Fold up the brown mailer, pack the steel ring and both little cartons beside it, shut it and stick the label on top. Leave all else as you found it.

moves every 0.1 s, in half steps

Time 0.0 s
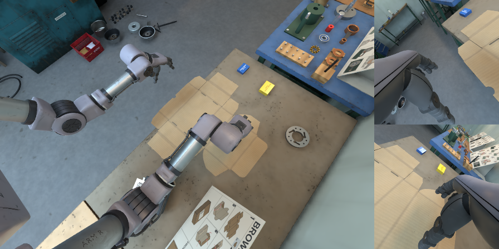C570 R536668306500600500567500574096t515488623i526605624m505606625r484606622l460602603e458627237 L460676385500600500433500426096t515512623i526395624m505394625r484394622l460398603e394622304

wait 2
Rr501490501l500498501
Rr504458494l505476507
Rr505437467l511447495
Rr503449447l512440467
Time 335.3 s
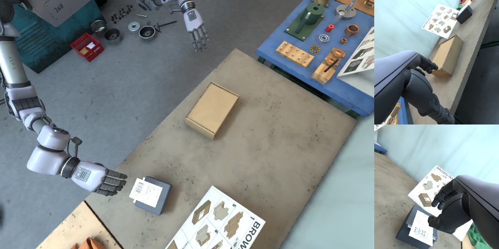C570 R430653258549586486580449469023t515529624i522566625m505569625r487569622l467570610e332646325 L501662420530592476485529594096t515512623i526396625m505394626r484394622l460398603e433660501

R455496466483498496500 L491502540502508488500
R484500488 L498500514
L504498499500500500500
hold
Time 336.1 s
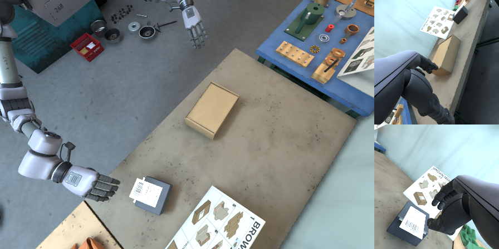C570 R426652255550585482580447472028t515526624i522568625m505569625r487569622l467570610e324642323 L501662423533591476489529595096t515512623i526396625m505394626r484394622l460398603e433655513

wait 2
R502500502
hold
R500500500
hold
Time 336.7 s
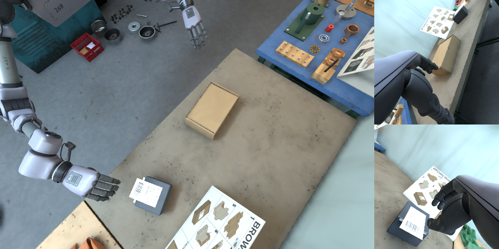C570 R427652255550585482580447472028t515526624i522568625m505569625r487569622l467570610e324642323 L501662423533591476489529595096t515512623i526396625m505394626r484394622l460398603e433655513

hold
hold
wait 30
R500528500496498488500
R498552500491498477500
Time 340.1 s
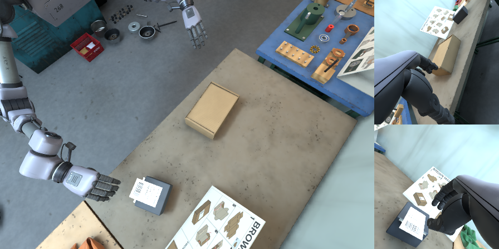C570 R427654255553583481578444473028t515526624i522568625m505569625r487569622l467570610e324643324 L501662423533591476489529595096t515512623i526396625m505394626r484394622l460398603e433655513

R496554501491500475500
R498540500493500481500
R500532498494500485500
R500530498496500486500
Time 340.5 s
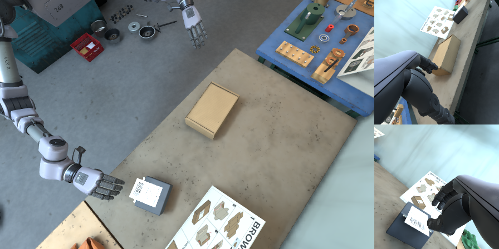C570 R427663254565572477568431477028t515526624i522568625m505569625r487569622l467570610e321645327 L501662423533591476489529595096t515512623i526396625m505394626r484394622l460398603e433655513

R498530500496500488500
R498526498497500490500
R500524498497498490500
R500522500497498490500
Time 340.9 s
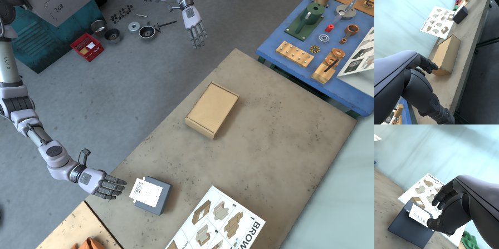C570 R427669254571566475563425478028t515526624i522568625m505569625r487569622l467570610e321645327 L501662423533591476489529595096t515512623i526396625m505394626r484394622l460398603e433655513

R500522500497500490500
R500522500497500490500
R506526497496500488500
R513530494496500488500
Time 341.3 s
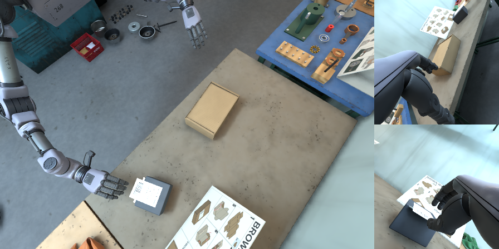C570 R427674254576560473556420480028t515526624i522568625m505569625r487569622l467570610e323645326 L501662423533591476489529595096t515512623i526396625m505394626r484394622l460398603e433655513

R517530494496498488500
R517528494496500488500
R521518493497500492500
R525508493
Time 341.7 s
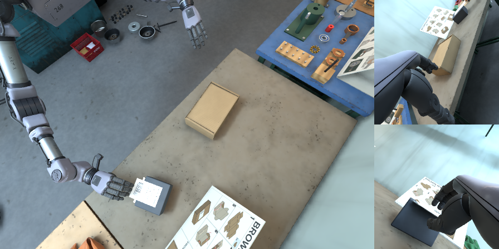C570 R431680252580553472550415483028t515526624i522568625m505569625r487569622l467570610e333647326 L501662423533591476489529595096t515512623i526396625m505394626r484394622l460398603e433655513

R527500490
R525500491
R515500494
hold
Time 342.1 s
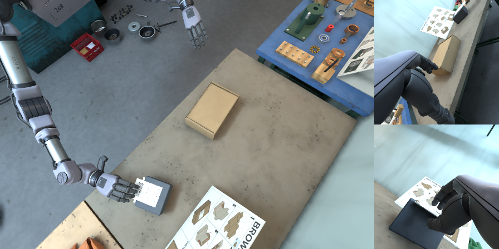C570 R437680251580553472550415483028t515526624i522568625m505569625r487569622l467570610e339646325 L501662423533591476489529595096t515512623i526396625m505394626r484394622l460398603e433655513

hold
hold
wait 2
Rt500502500i500499500m500498500r500497500l500498500
Rt500505500i500496500m500495500r501494500l501495500
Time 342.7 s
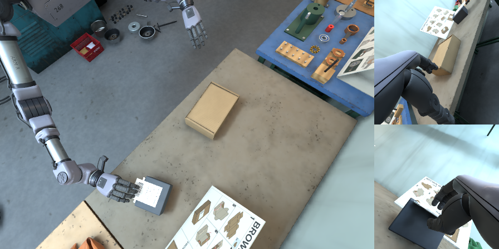C570 R436680251580553472550415483027t515526624i522568625m505568625r487569622l467569610e339646325 L501662423533591476489529595096t515512623i526396625m505394626r484394622l460398603e433655513

Rm500495500l501494500
Rt500504500i500496500m500495500r501494500l501494500
Rt500504500i500496500m500495500r501494500l501494500
Ri500496500m500495500r501494500l501494500
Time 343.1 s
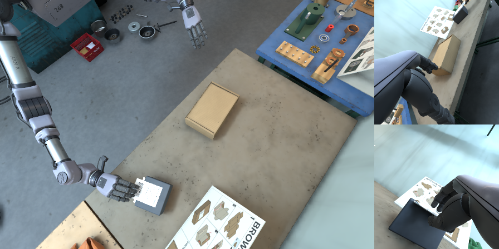C570 R436680251580553472550415483016t515531624i522563625m505562625r488561622l469562610e339646325 L501662423533591476489529595096t515512623i526396625m505394626r484394622l460398603e433655513

Rt500504500i500496500m500495500r501494500l501494500
Rt500504500i500496500m500495500r501494500l501493500
Rt500504500i500496500m500495500r501494500l501494499
Rt500504500i500496500m500495500
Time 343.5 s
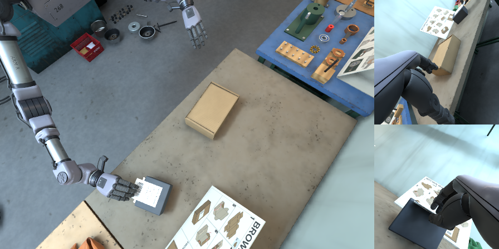C570 R436680251580553472550415483007t515536624i521559625m505556625r489554622l470555610e339646325 L501662423533591476489529595096t515512623i526396625m505394626r484394622l460398603e433655513

Rt500504500i500495500m500495500
Rt500505500i500495500m500499500r500499499
Ri500495500m500500499
Rt501508497i500498499m500496498r500498499l501497500
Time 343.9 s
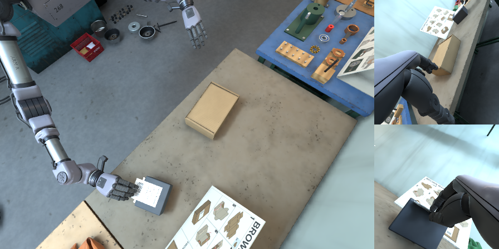C570 R436680251580553472550415483002t515537625i521554626m505555626r489552622l471552609e339646325 L501662423533591476489529595096t515512623i526396625m505394626r484394622l460398603e433655513

Rt501514495i500495497m500493497
Rt502518493i499492496m500492497
Rt502516494r500497499
hold
Rm500492497
hold
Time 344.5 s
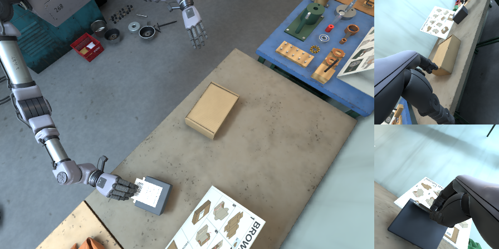C570 R436679251580552472550415483000t515540624i521553625m505553626r489551622l471549609e339646325 L501662423533591476489529595096t515512623i526396625m505394626r484394622l460398603e433655513

hold
hold
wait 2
R500502500
R500494500
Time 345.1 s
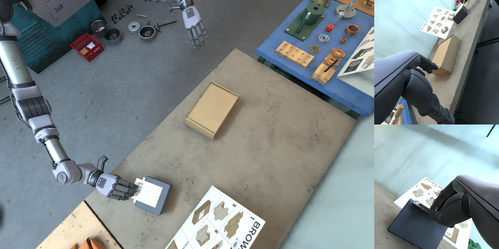C570 R436679251580552472550415483000t515540624i521553625m505553626r489551622l471549609e339646325 L501662423533591476489529595096t515512623i526396625m505394626r484394622l460398603e433655513

R500484500
R498478500
R498476500
R502470500503500504500
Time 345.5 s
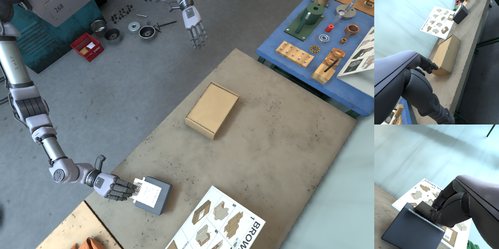C570 R436674251580553472550415483000t515542624i521553625m505552626r489549621l471549609e336646325 L501662423533591476489529595096t515512623i526396625m505394626r484394622l460398603e433655513

R506464499503500506500
R510458497501500506500
R510458497501500506500
R510458497503500506500
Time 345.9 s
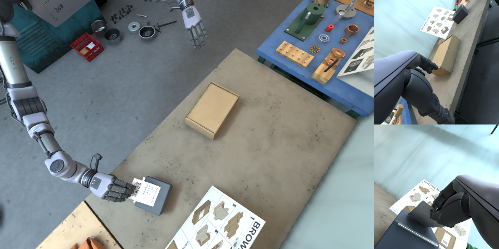C570 R438666250577557473554418482000t515542624i521553625m505552626r489549621l471549609e334646325 L501662423533591476489529595096t515512623i526396625m505394626r484394622l460398603e433655513

R508458497503500506500
R510458497503502508500
R508458497503502508500
R498458502501500506500
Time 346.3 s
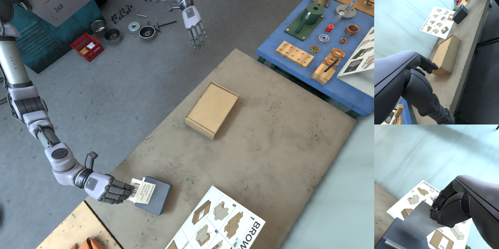C570 R440656250574562474558421480000t515542623i521553625m505552626r489549621l471549609e334646325 L501662423533591476489529595096t515512623i526396625m505394626r484394622l460398603e433655513

R488460504501500504500
R482460504501502504500
R485464506503500504500
R493480505
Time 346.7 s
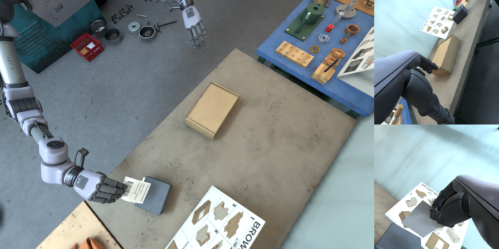C570 R436649251572564475561423479000t515542623i521553625m505552626r489549621l471549609e330645324 L501662423533591476489529595096t515512623i526396625m505394626r484394622l460398603e433655513

R498492500500500500500
hold
hold
hold
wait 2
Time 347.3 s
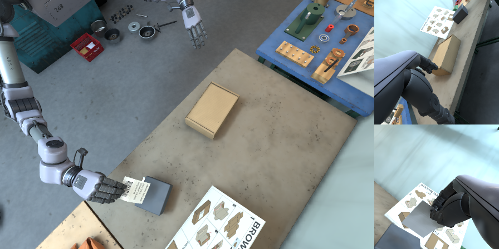C570 R436648251572564475561423479000t515542623i521553625m505552626r489549621l471549609e330644324 L501662423533591476489529595096t515512623i526396625m505394626r484394622l460398603e433655513

Rt502513495i499492497m500493496
hold
hold
R517502522500502500500 L492502459501510504500
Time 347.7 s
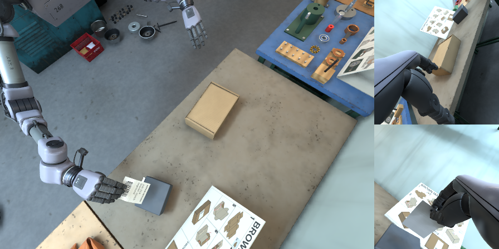C570 R436648251572564475561423479000t515542624i521553625m505551626r489549621l471549609e330644324 L501662423533591476489529595096t515512623i526396625m505394626r484394622l460398603e433655513

R532502544500504500500 L485504417499520508500
R539498549500504500500 L482500395497526510500
R539498551500504500500 L482500397499526510500
R538502555500504500500 L482502399499526510500
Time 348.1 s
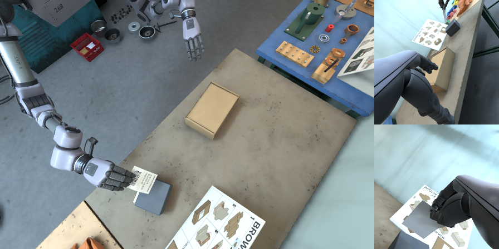C570 R444648261572564473560423477000t515542624i521553625m505551626r489549621l471549609e336653333 L497663403522593470503530595096t515512623i526396625m505394626r484394622l460398603e432665480

R537502554500504500500 L481502402499524510500
R538502555500504500500 L480500398499526510500
R537502554500504500500 L482500397499526510500
R539502553500504500500 L482502397499526510500
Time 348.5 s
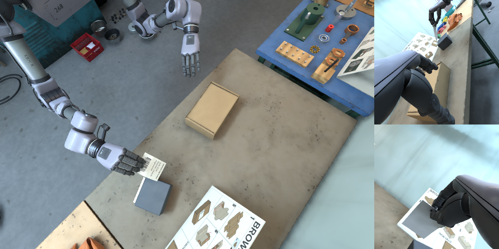C570 R451649271571564471560424476000t515542624i521553625m505551626r489549621l471549609e346660344 L493663384510594467517531594096t515512623i526396625m505394626r484394622l460398603e433662452

R539500551500504500500 L481502400499524510500
R537500554500504500500 L482502399499524510500
R537500554500504500500 L482502399499524510500
R539502553500504500500 L482502399497524508500
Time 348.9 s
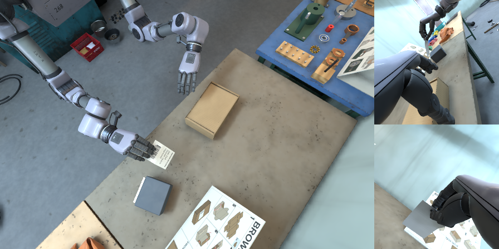C570 R460649284569565468559424473000t515542624i521553625m505551626r489549621l471549609e357664358 L488664359495594467534533588096t515512623i526396625m505394626r484394622l460398603e437652433

R537502552500504500500 L483502401497524508500
R537502552500504500500t501512495i499492496 L483502401497524510500
R535502548 L486502407499522508500
R522500531500502500500 L492502441499514504500
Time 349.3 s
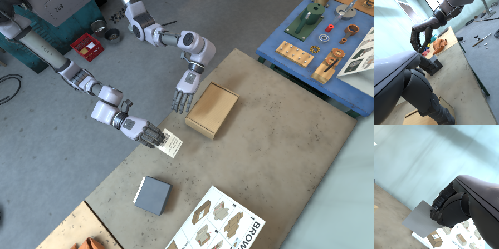C570 R468649295568564466558423472000t515542623i521553625m505551626r489549621l471549609e367664372 L484665338482593468547537580096t515512623i526396625m505394626r484394622l460398603e445637420

R508500511
L500502500
hold
hold
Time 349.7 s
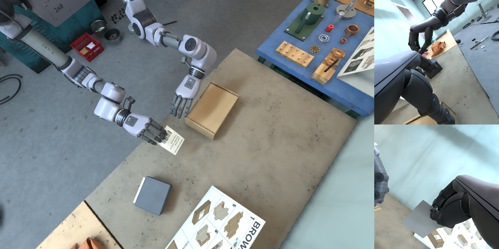C570 R469649297568565465558424471000t515542623i521553624m505551626r489549621l471549609e369664374 L483665335481593468549537579096t515512623i526396625m505394626r484394622l460398603e446635418

hold
L502500502
R500500498
hold
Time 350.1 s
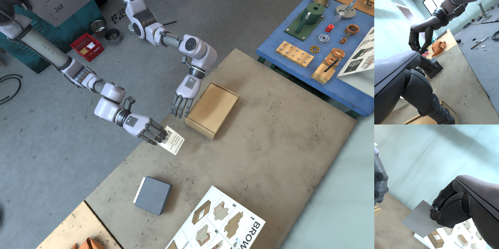C570 R469649297568564465558424471000t515542623i521553624m505551626r489549621l471549609e368664373 L484664335481593468549537579096t515512623i526396625m505394626r484394622l460398603e446635418

hold
hold
hold
hold
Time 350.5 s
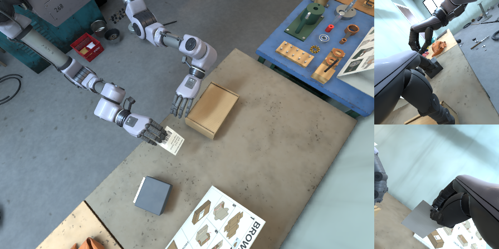C570 R469649296568564465558424471000t515542623i521553624m505551626r489549621l471549609e368664373 L484664335481593468549538579096t515512623i526396625m505394626r484394622l460398603e446635418

B501506499
B504515496
B507526493
B509537491
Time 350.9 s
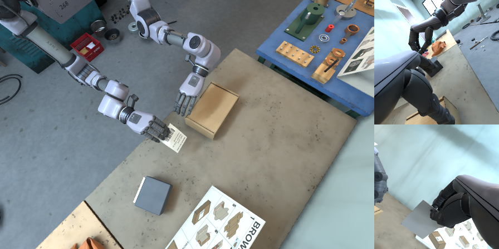C570 R473649300568564464557424471000t515542623i521553624m505551626r489549621l471549609e372664377 L488664338480593468550538578096t515512623i526396625m505394626r484394622l460398603e451635421

B511546489
L503500504 B513552487
B515558486
B516563485
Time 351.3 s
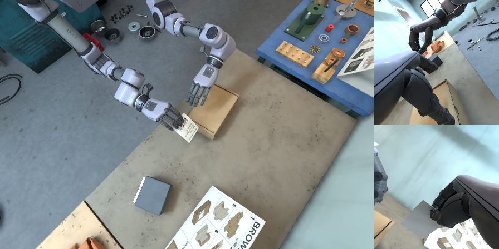C570 R486649311566564462556424468000t515542623i521553624m505551626r489549621l471549609e388664391 L503664349479593469553538576096t515512623i526396625m505394626r484394622l460398603e467635433

Rt501511496m500492495 B516565484
B516564484
B516563484
B515559486
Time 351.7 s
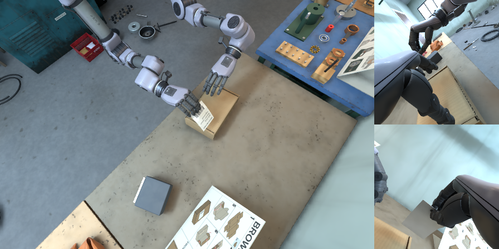C570 R502649324564564459555424466000t515541623i521553624m505551625r489549621l471549609e408664409 L521664361478593470556537574096t515512623i526396625m505394626r484394622l460398603e489635446

B514554487
B511546489
R496500499500500500500 B509538490
B507527493
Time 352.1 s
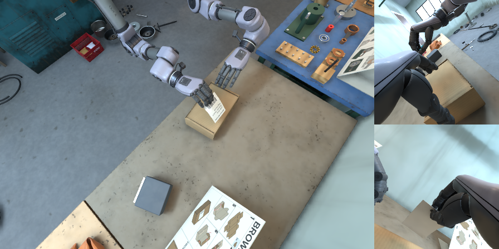C570 R514649333563564457553423464000t515541623i521553624m505551625r489549621l471549609e423664421 L534664369477593471559537572096t515512623i526396625m505394626r484394622l460398603e506635456

B504517496
R497498496
hold
hold
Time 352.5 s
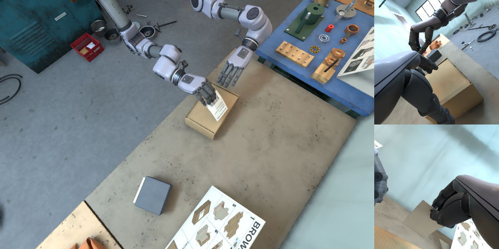C570 R516649334563564456553424464000t515541623i521553624m505551625r489549621l471549609e427664424 L536664370477593471559538571096t515512623i526396625m505394626r484394622l460398603e510635458

hold
hold
hold
hold
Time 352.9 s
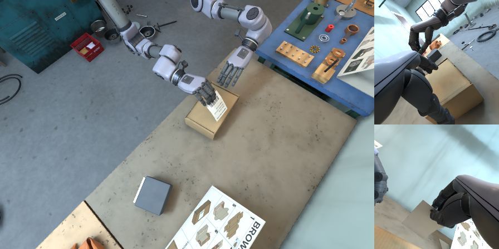C570 R515649334563564456553424464000t515541623i521553624m505551625r489549621l471549609e427664424 L536664370477593471559538571096t515512623i526396625m505394626r484394622l460398603e510635458

hold
hold
hold
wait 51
R500508502 L500530502
